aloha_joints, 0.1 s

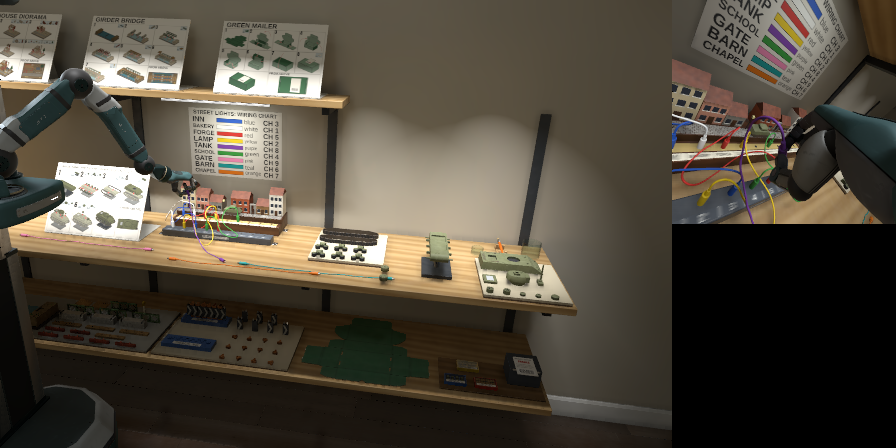R joints -51 44 108 -29 10, 443 512 190, 14 33 -93, 69 65 33, 1, tips 18 36 106, 19 59 107, 6 45 63. Torso joints 787. Base. Camera 1300 -1373 822, -12 93 -35, 99 15 4
[-0.897, 0.763, 1.894, -0.511, 0.167, 0.01, 0.018, 0.036, 0.106, 0.019, 0.059, 0.107, 0.006, 0.045, 0.063, 0.787, 0.000, 0.000, 0.000]

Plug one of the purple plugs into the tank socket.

[-0.880, 0.867, 1.696, -0.413, 0.430, 0.00, 0.020, 0.052, 0.096, 0.021, 0.045, 0.099, 0.006, 0.045, 0.063, 0.787, 0.000, 0.000, 0.000]
